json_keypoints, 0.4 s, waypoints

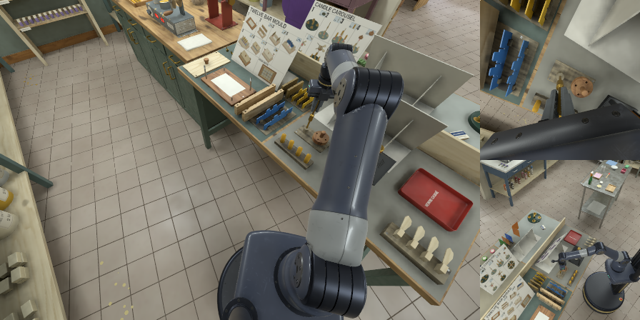R 689 -8 1015, 0 1 -100, 10 -100 -1, 8. Base. Camera 10 168 1590, 53 11 -84, 21 -98 0
{"arm": {"points": [688.6, -8.9, 1135.0, 687.3, 6.0, 1015.1, 690.1, -21.6, 1014.9]}, "base": [0.0, 0.0, 0.000]}

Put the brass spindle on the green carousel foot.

{"arm": {"points": [688.0, -9.5, 1170.4, 687.3, 1.6, 1050.5, 689.3, -18.3, 1050.3]}, "base": [0.3, 0.1, -0.001]}
